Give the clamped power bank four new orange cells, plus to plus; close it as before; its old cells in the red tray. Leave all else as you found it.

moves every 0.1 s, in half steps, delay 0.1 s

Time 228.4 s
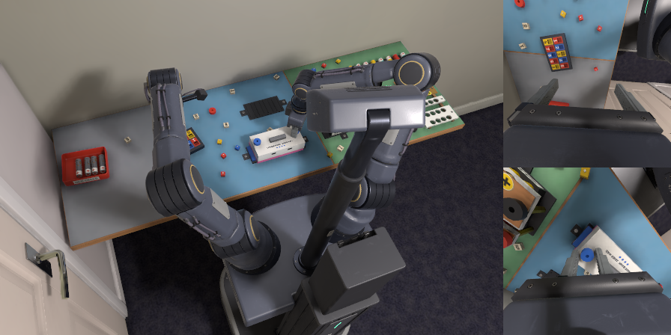C559 R546784461500600500474500404032e607684435 L454744422500600500535500406110e469674346

R499498498500382500500
R500498500500382500500
R502500499500382500500
R502500499500382500500
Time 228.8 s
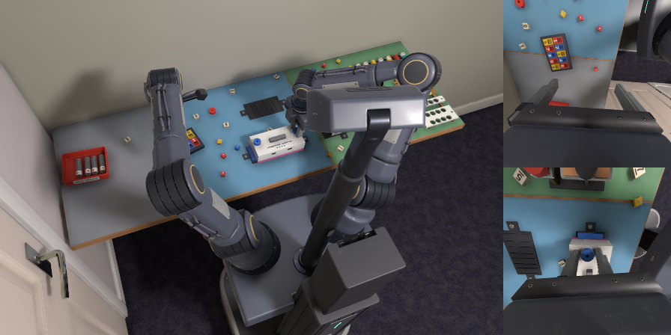C559 R546784461500600500557500418032e611688439 L454744422500600500535500406110e469674346

R500498497500380500500e520526523
R500498497500384500500
R502500499501392502478
R502500499501432502500
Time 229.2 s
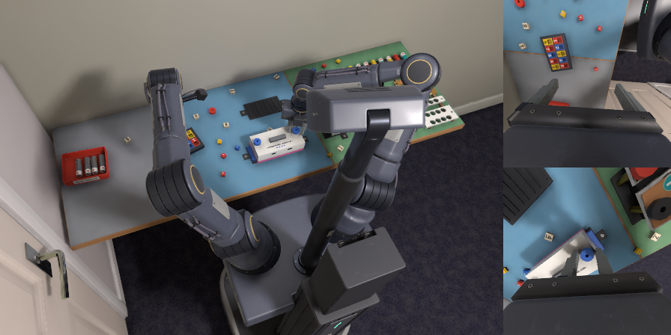C559 R546784461500600500600500492032e615693443 L454744422500600500535500406110e469675346

R502500499500474500500
hold
hold
hold
R502498499500548500500
